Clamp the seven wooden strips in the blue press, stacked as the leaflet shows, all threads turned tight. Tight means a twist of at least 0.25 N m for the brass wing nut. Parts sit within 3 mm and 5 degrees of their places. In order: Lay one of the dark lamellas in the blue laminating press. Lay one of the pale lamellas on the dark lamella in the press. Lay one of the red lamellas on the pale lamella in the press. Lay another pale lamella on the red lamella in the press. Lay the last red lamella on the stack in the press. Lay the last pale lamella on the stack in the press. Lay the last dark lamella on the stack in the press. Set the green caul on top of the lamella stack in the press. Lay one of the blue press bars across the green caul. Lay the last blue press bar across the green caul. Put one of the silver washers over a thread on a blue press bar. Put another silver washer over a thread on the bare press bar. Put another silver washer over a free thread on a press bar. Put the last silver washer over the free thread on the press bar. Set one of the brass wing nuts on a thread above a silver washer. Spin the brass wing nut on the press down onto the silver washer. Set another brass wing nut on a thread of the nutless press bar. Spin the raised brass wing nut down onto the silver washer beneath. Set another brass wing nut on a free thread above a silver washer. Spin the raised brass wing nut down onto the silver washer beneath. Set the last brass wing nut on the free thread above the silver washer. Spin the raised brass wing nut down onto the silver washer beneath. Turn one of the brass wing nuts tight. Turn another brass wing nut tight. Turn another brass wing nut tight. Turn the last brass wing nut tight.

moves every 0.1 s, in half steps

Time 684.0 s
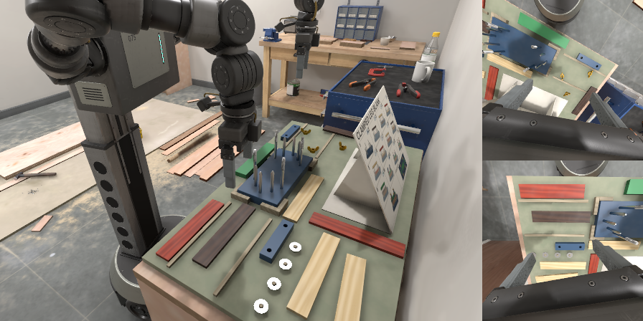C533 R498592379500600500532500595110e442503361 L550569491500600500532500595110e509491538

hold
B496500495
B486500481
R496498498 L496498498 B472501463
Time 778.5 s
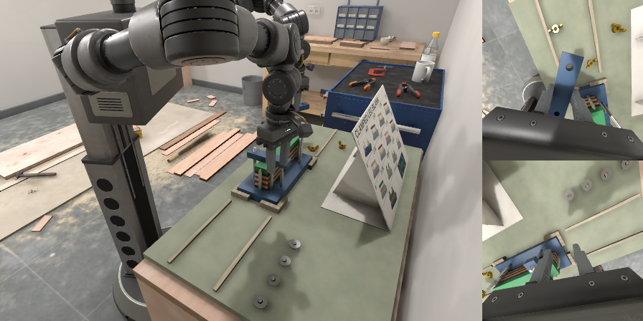C533 R521605395500600500427500432040e485514351 L547606503500600500539500408034e520511552

R508546380500526500500e458534440 L475438382500582500500
R507556382498524499500e462542446 L475448375500584500500
R507568386498522499500e469546455 L475466371500586500500
R505578396500522500500e476550464 L477488376500584500500
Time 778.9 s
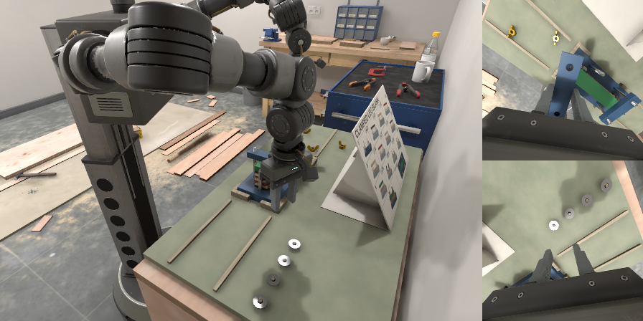C533 R523616372500600500417500445040e477522340 L542595478500600500482500402034e518503531

R505588418500518500500 L480522401498568499500
R504588443498512499500 L487546432498548499500
R503570471498506499500 L494552467498526499500
R503546493 L497542490
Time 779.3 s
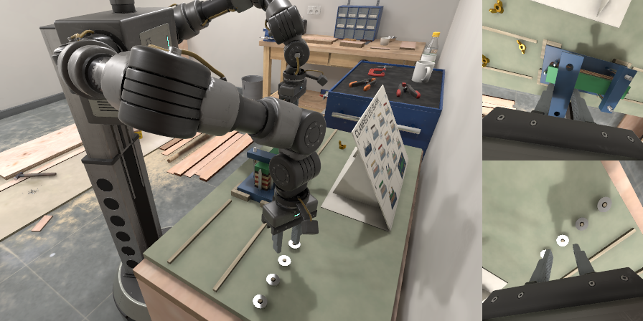C533 R523631359499600500412500453040e475532337 L539601463500600500448500415034e517507516

R502522501 L499524502
R499506502 L497506501500500500500
hold
hold
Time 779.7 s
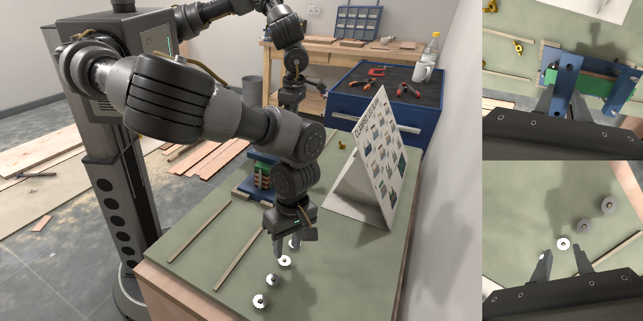C533 R524635358500600500412500453040e476534337 L539605463500600500446500416034e518509515

hold
hold
hold
L499498502
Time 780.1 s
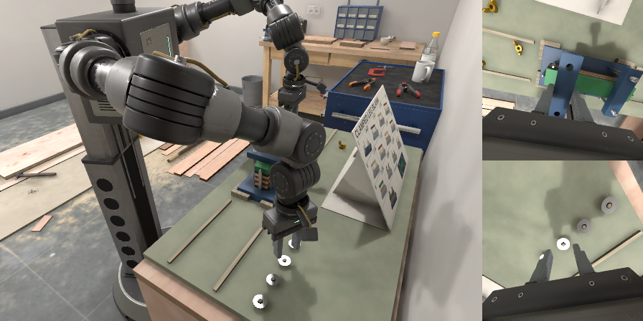C533 R524635358500600500412500453040e476534337 L539605463500600500446500416034e518509515

R497502501 L499500502
R497510501 L498508504500498500500
R498522504 L498516504
R498530504 L498518504
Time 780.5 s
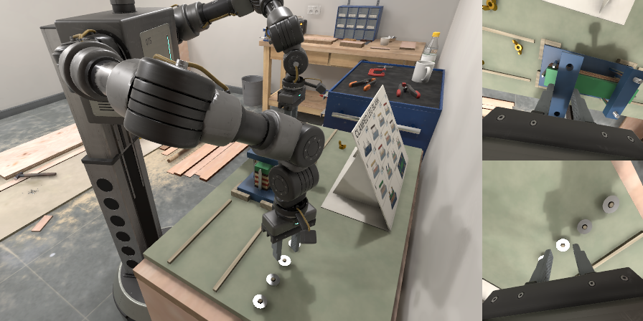C533 R524638359500600500412500453040e476536337 L539608463500600500447500415034e518510516

R498536504 L499516502
R497532501 L500520500
R500526500 L498530499
R500518500 L499534502
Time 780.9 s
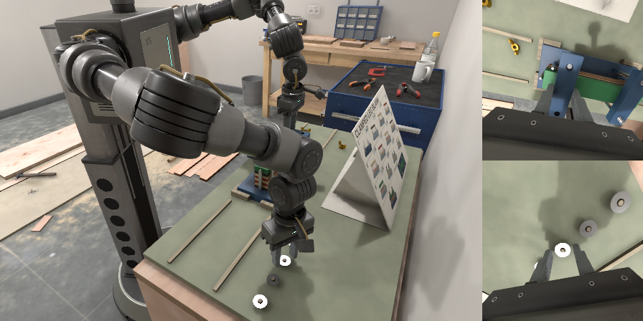C533 R524644359500600500412500453040e477540338 L539613463500600500447500415034e519513515

R500510500 L501530503
L501522503
L499512502e500506494
L499504502e498496495
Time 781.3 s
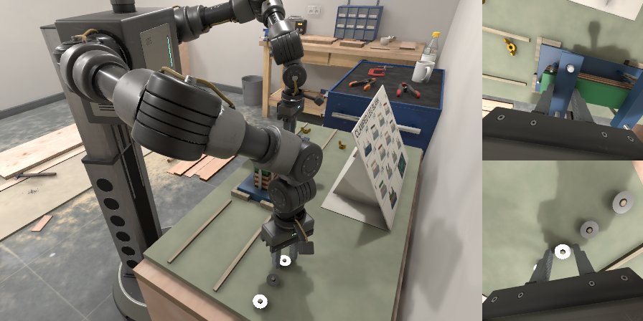C533 R523645359500600500412500453040e477541338 L539617463500600500447500415034e520517514

hold
hold
R499500502500502500460
hold
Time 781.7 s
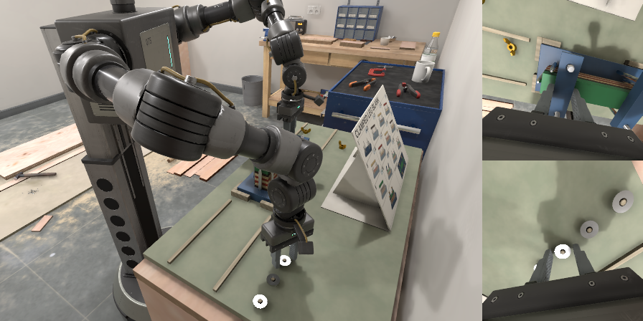C533 R523645359500600500411500454036e477541338 L539617463500600500447500415034e520516514

hold
hold
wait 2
L500500500500500500510
hold
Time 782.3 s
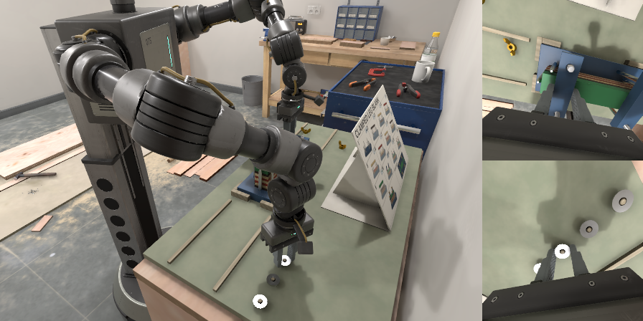C533 R523645359500600500411500454028e477541338 L539617463500600500447500415036e520516514

hold
hold
R502484501 L499484502
R501460503 L500454504
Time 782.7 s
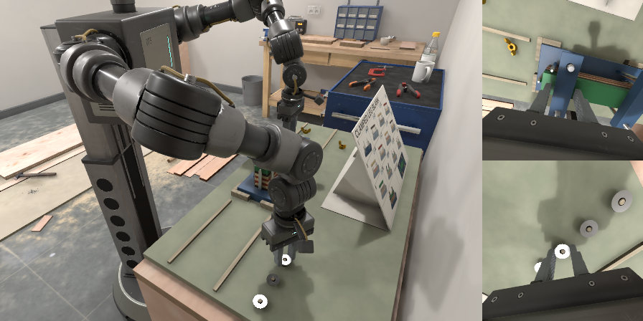C533 R524643359500600500411500454028e477540338 L539615463500600500447500415044e520515514

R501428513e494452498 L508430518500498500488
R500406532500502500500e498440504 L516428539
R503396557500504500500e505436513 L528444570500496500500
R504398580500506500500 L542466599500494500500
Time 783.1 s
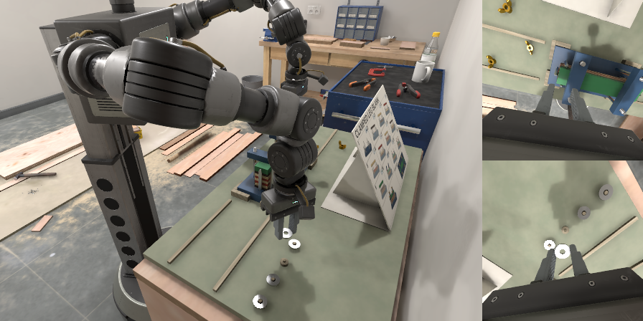C533 R524625366501600500410501456028e476529338 L543602473501600500449500414032e518506522

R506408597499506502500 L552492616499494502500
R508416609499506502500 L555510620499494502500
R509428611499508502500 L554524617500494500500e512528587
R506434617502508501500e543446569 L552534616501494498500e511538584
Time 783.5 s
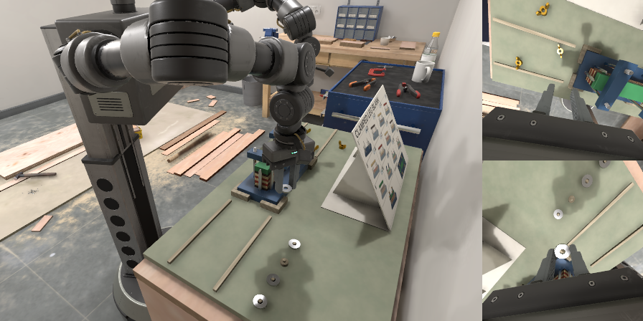C533 R525609388500600499408500461027e483520347 L554605496500600500452500412032e520507540

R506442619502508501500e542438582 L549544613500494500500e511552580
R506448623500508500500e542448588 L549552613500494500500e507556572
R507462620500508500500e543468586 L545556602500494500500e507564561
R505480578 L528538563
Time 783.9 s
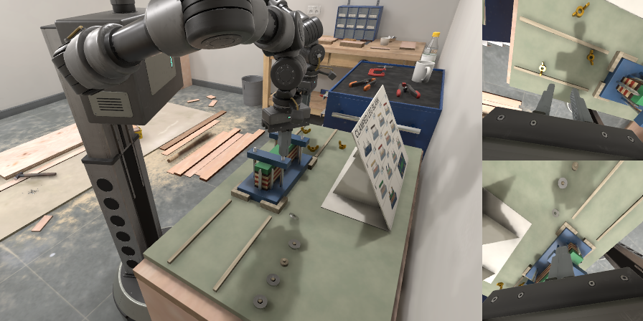C533 R527600412501600499406500465000e491510363 L563615518499600499456499410032e522518554

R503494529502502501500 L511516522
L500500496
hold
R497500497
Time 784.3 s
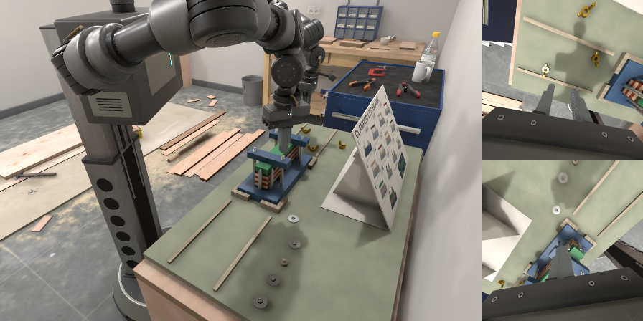C533 R527599412500600500406500466000e493509366 L564616518500600500456500410032e522520556

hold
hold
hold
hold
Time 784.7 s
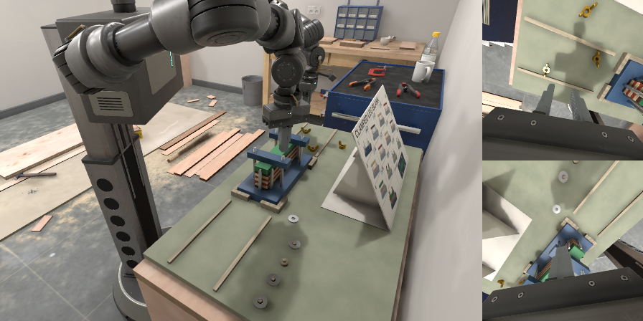C533 R527599413500600500406500466000e493509366 L564616518500600500456500410032e522520556

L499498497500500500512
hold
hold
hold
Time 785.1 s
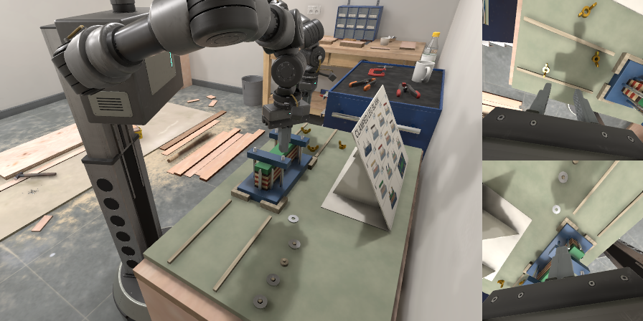C533 R527599413500600500406500466000e493509366 L564616518500600500456500410044e522520556

R501502498500500500540
R506526481500504500500 L501484503
R514558460500508500500 L503470510500500500488
R520590441500512500500 L512494524500498500500
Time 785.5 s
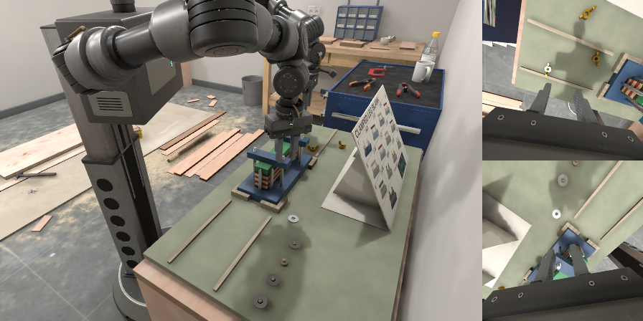C533 R529607408500600500405500469036e493513364 L564612520500600499456500410041e521519557

R524610430500514500500 L517542537
R525624434500514500500 L522584546502498501500e508566516
R522624446500512500500 L522600546e510580513
R513600469 L516590535501498498500
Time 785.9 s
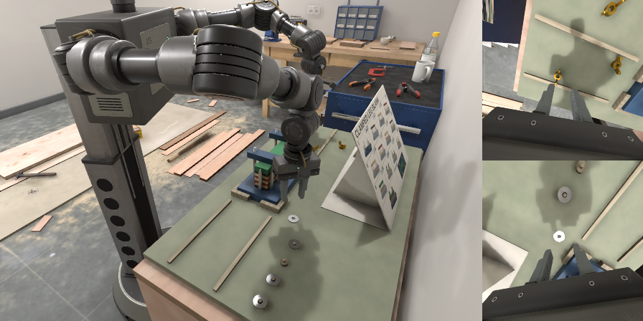C533 R533631396499600500403499477040e494529359 L569629528499600500457500410032e523529559

R504570484 L507564520
R500536496 L500532506
L497512501
hold
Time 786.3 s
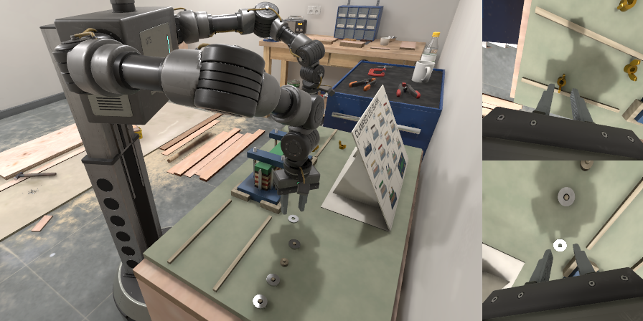C533 R533637395500600500403500478040e495536359 L569635530500600500458500409032e523535559

L500500500
hold
hold
hold
R504504502500502500500
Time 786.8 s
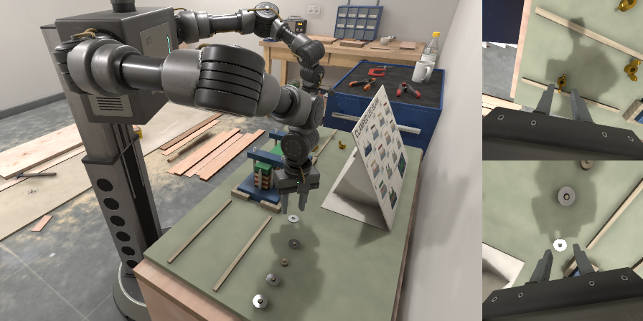C533 R533637395500600500403500478040e495536359 L569635530501600500458500409032e523535559

R509508504
R510514506
R507516505
R501524503498500499500e507510509
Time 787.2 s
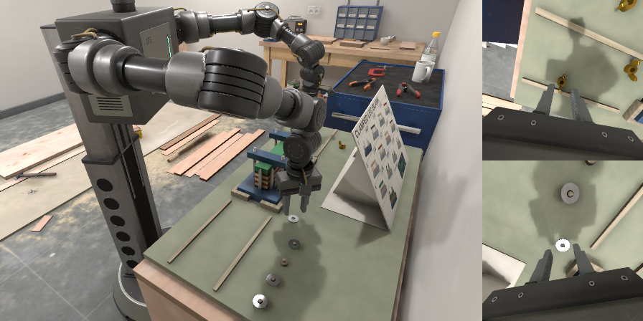C533 R535639396500600500402500478040e496538361 L569635530501600500458500409032e523535559

R499530502
R499532502
R500526500
R500518500
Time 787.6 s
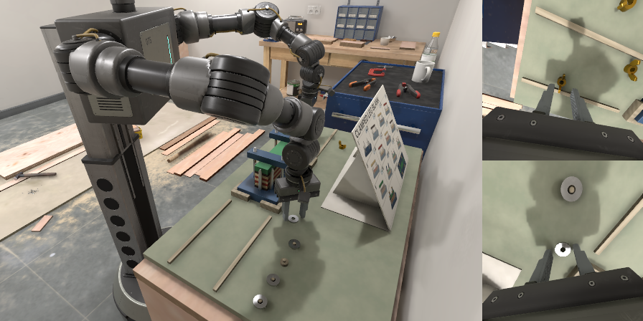C533 R535645396500600500402500479040e497541363 L569635530501600500458500409032e523535559

hold
hold
R500500500
R500500500500500500460
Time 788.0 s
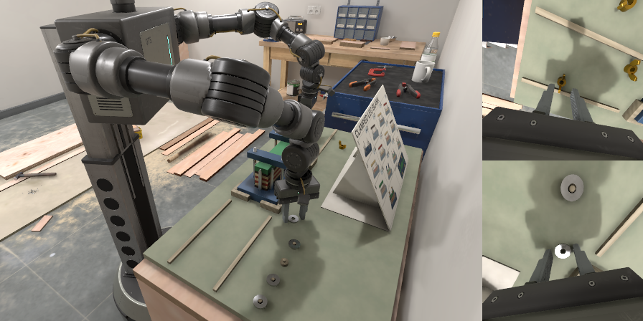C533 R535647396500600500402500478040e497542363 L569635530501600500458500409032e523535559

hold
hold
hold
hold
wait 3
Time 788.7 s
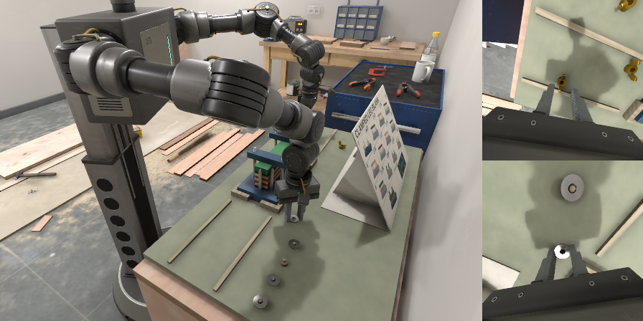C533 R535647396500600500402500478027e497542363 L569635530501600500458500409032e523535559

R500476500
R499452502
R499424508
R494410519500502500500
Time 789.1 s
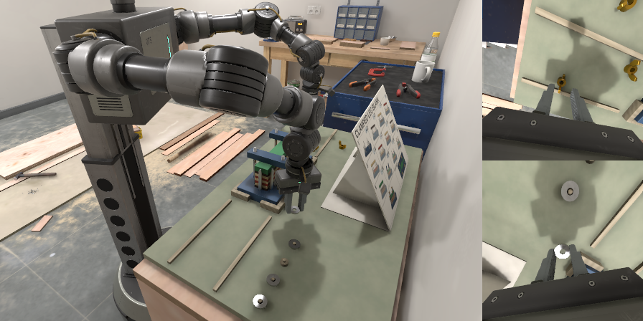C533 R535636397500600500402500479027e496537362 L569635530500600500458500409032e523535559

R492394531502504501500e493424501
R487386542
R486386555499504502500
R485396568499506502500
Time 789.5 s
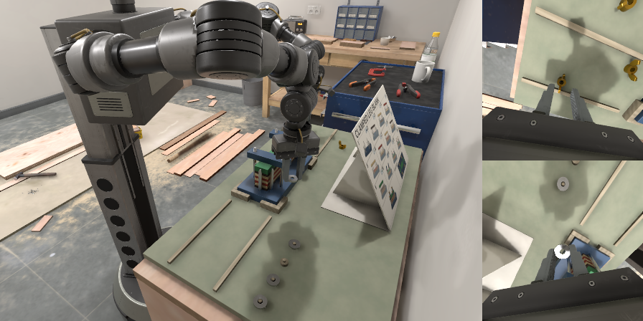C533 R532614406501600500402501481027e495522363 L569635530500600500458500409032e523536559

R484412586500506500500
R482434598500506500500
R481470594499506502500
R487504575
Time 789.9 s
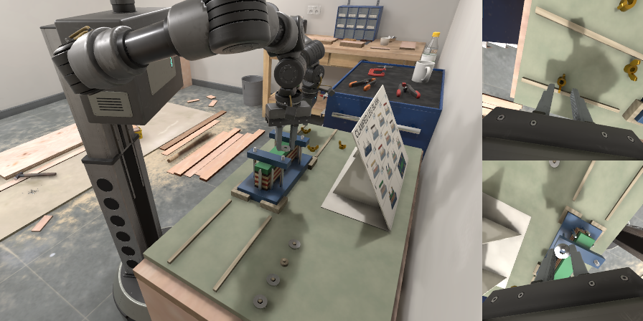C533 R529604424500600499401500486027e498514374 L569635530501600500458500409032e523536559

R493526545502502501500e517514533
R496532520
R498522504
hold
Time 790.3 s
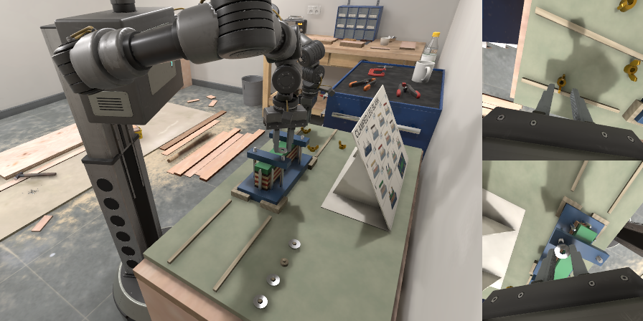C533 R528609428500600500401500486027e501517378 L569635530501600500458500409032e523535559

hold
hold
hold
hold
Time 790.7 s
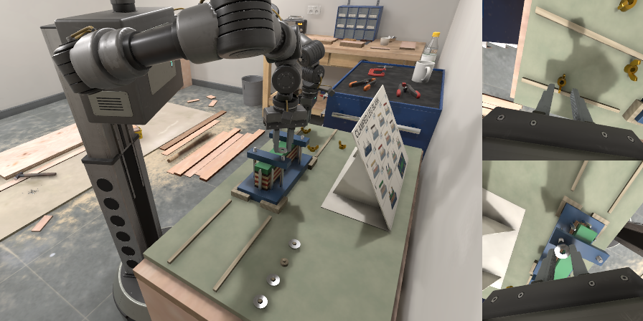C533 R528609428500600500401500486027e501517378 L569635530501600500458500409032e523535559

R501502487
R504506480
R503508482
R501510492
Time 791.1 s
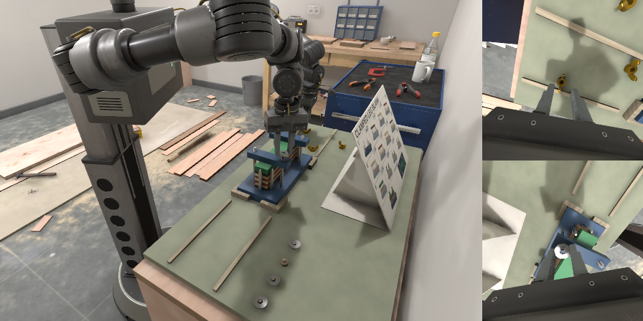C533 R529610425500600500401500486027e500518376 L569635530501600500458500409032e523535559

R501510498
R500510500
R500514500
R500516500
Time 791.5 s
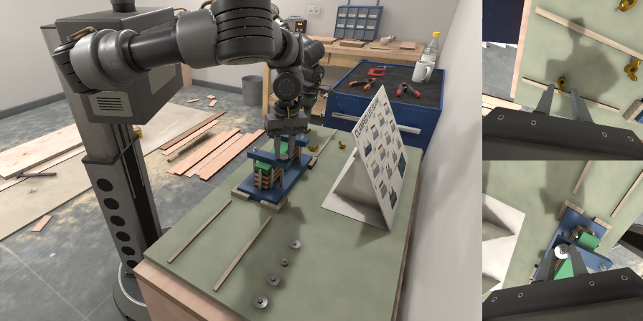C533 R529613425500600500401500486027e500519376 L569635530501600500458500409032e523535559

R500516500
R500510500
hold
hold
hold
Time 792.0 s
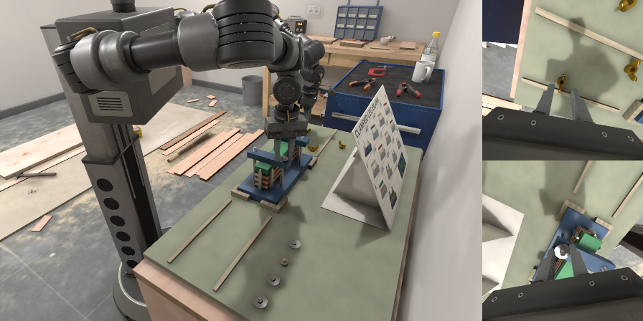C533 R529614425500600500401500486027e501521376 L569635530501600500458500409032e523535559

R500500500500500500511
hold
hold
hold
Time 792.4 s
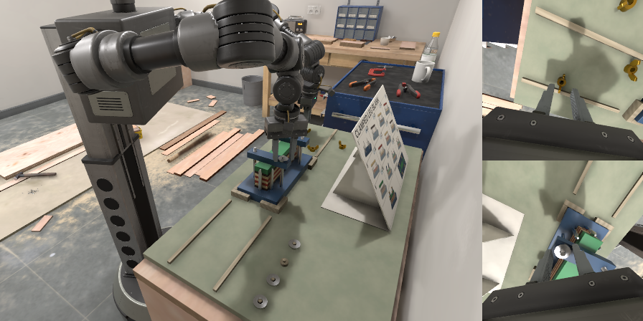C533 R529614425500600500401500486038e501521376 L569635530501600500458500409032e523535559

hold
hold
R498482499
R500450496
R501434477500494500503
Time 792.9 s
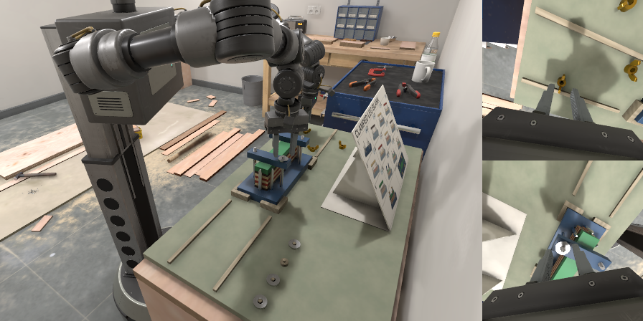C533 R529608425500600500401500486038e500519376 L569635530500600500458500409032e523535559

R502442447500484500500
R501472412500472500500e465472443
R504504383500462500500e460490428
R507534367500458500500e459510421
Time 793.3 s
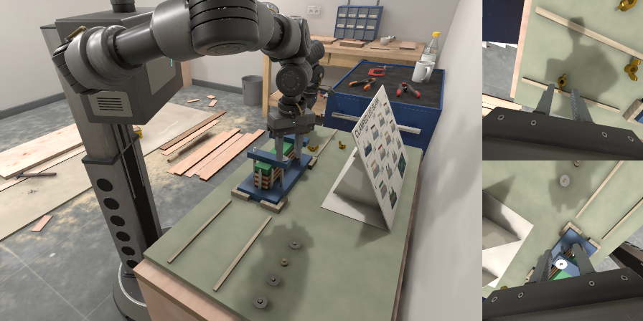C533 R530604410500600500405500469041e493513365 L569635530501600500458500409032e523536559

R509552367500458500500
R506566373500460500500
R505578381500462500500
R506588395498466499500
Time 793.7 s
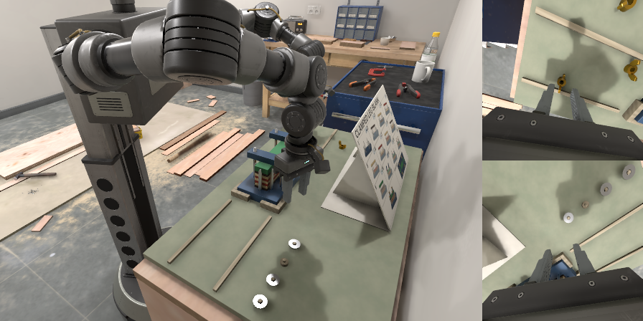C533 R531618381500600501419500442041e486520351 L569635530501600500458500409032e523536560

R505598413498472499500e489570468
R503590441498480499500e493568475
R501570470e497552486
R502540490499496497500e504528502
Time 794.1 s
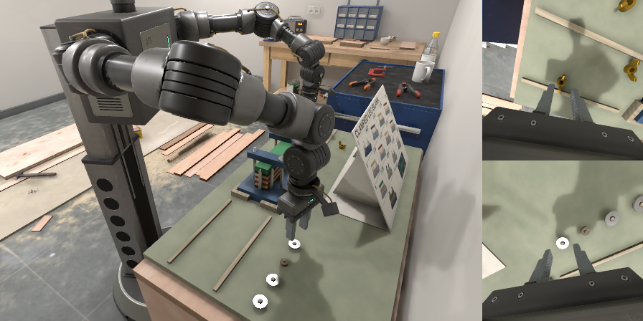C533 R532635371500600500426500433041e485532346 L569635529501600500458500409032e523535560

R500518500
hold
R499498502500500500500
R500498500
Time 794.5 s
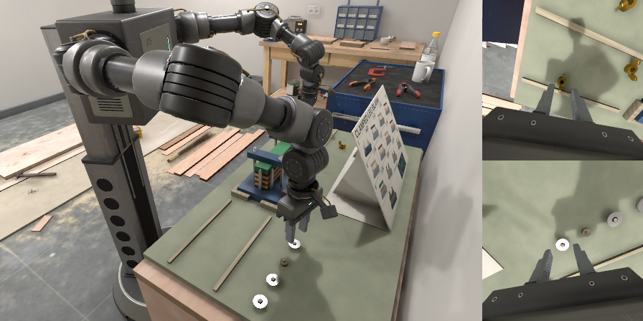C533 R532636371500600500427500432041e485534347 L569635530501600500458500409032e523536560

hold
hold
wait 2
R499504502500486500500
R500508504500472500500
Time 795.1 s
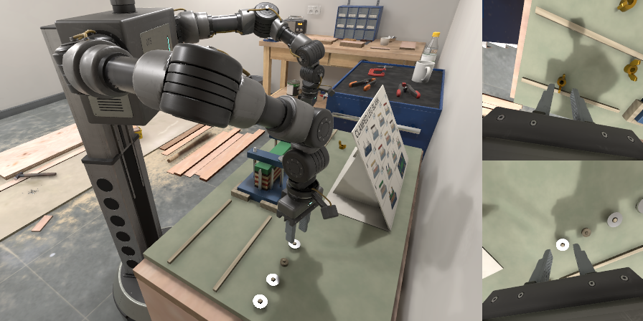C533 R532636371500600500429500430041e485534347 L569635530501600500458500409032e523536560

R500514504500464500500
R501516503500464500500
R497524501500476500500e501524498
R497530501e499534493
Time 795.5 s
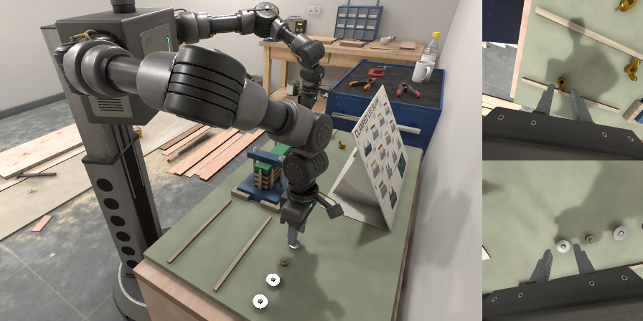C533 R532639371500600500446500416041e486535348 L569635530501600500458500409032e523536560

R497532501e502532496
R500526500e503520503
R502516501e506510502
R497510501500500500460
